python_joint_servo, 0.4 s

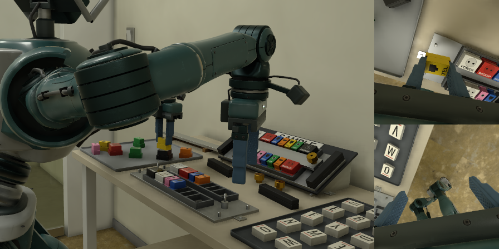R joints 127 75 -112 116 -75 99 72, 370 -345 212, 0 0 -100, -52 -86 0, 110. L joints 70 74 -68 123 -93 96 77, 360 316 106, -2 1 -100, 48 -88 -2, 36. Torso joints 320. Base. Camera 79 -1062 435, 24 95 -19, 97 -24 3
right.servo_j([2.222, 1.307, -1.949, 2.032, -1.315, 1.722, 1.257])
right.gripper.move(0.110)
left.servo_j([1.218, 1.294, -1.179, 2.152, -1.617, 1.683, 1.340])
left.gripper.move(0.036)
torso.move(0.320)
base.move(0.000, 0.000, 0.000)

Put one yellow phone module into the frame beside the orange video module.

left.servo_j([1.270, 0.912, -1.214, 2.042, -1.679, 1.771, 0.776])
left.gripper.move(0.026)
